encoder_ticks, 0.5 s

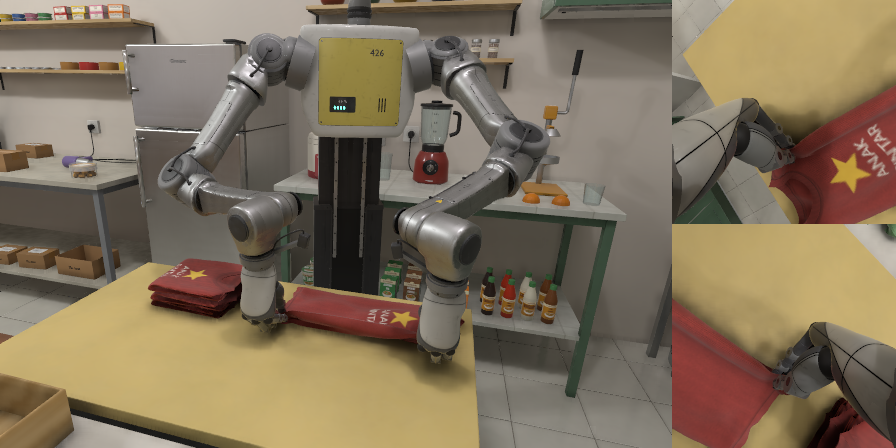R joints 26 34 -43 100 49 -96 68, 496 -197 23, -65 23 -72, 68 -24 -69, 0, tips 16 39 135, 25 53 135, 6 55 135, -11 51 132. L joints 58 22 -73 68 68 -80 37, 607 90 28, -65 23 -72, -68 24 69, 0, tips 17 -41 135, 26 -54 136, 5 -54 135, -11 -51 132. Torso joints 850. Base. Camera 1266 -140 472, -95 7 -31, 7 100 2
2340,2440,1559,3186,2604,956,2826,0,16,39,135,25,53,135,6,55,135,-11,51,132,2703,2296,1218,2817,2823,1137,2464,0,17,-41,135,26,-54,136,5,-54,135,-11,-51,132,850,0,0,2048

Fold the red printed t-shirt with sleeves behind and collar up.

2335,2442,1560,3201,2603,949,2833,28,15,27,134,26,75,136,6,75,136,-11,74,131,2701,2304,1219,2832,2822,1133,2471,30,14,-25,134,26,-75,136,7,-73,135,-11,-74,132,850,0,0,2048
